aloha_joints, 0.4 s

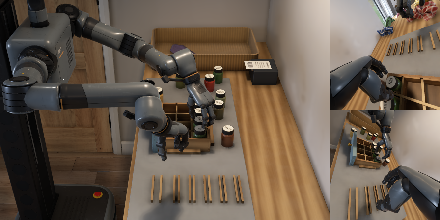R joints 62 101 -61 94 131 -61 -50, 547 -439 183, 1 0 -100, 63 77 0, 49, tips 17 14 124, 27 79 125, 6 79 125, -13 40 67. L joints 69 8 -52 71 48 -66 19, 636 -179 122, 1 -1 -100, -67 74 -1, 49, tips 17 -14 124, 26 -79 125, 6 -80 125, -13 -41 62. Torso joints 588. Camera 600 -1515 1034, -5 84 -55, 100 5 -2
[1.204, 0.146, -0.908, 1.236, 0.846, -1.159, 0.330, 0.51, 0.017, -0.014, 0.124, 0.026, -0.079, 0.125, 0.006, -0.080, 0.125, -0.013, -0.041, 0.062, 1.075, 1.768, -1.073, 1.633, 2.292, -1.069, -0.871, 0.51, 0.017, 0.014, 0.124, 0.027, 0.079, 0.125, 0.006, 0.079, 0.125, -0.013, 0.040, 0.067, 0.588]

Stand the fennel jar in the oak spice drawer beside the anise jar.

[1.062, 0.368, -0.822, 1.517, 0.885, -1.248, 0.279, 0.51, 0.017, -0.015, 0.124, 0.027, -0.079, 0.125, 0.006, -0.080, 0.125, -0.013, -0.040, 0.066, 1.074, 1.768, -1.073, 1.632, 2.293, -1.069, -0.873, 0.51, 0.016, 0.014, 0.124, 0.027, 0.080, 0.125, 0.006, 0.079, 0.125, -0.013, 0.040, 0.066, 0.588]
